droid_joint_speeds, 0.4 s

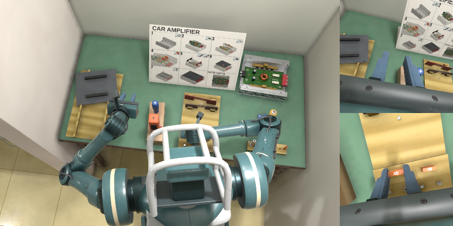R joints 52 32 -90 123 -148 96 104, 346 -92 61, 33 -9 -94, -25 -97 0, 28. L joints 29 39 -26 139 -152 88 36, 462 163 293, 78 -22 -58, -27 -96 1, 30. Torso joints 466. Base. Camera -103 48 1539, 35 -3 -93, -13 -99 -2

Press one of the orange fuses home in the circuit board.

[0.15, 0.58, 0.19, 0.04, 0.26, -0.34, -0.42, 1.00, 0.00, 0.00, 0.00, 0.00, 0.00, 0.00, 0.00, 0.73, 0.000, 0.000, 0.000, 0.000]
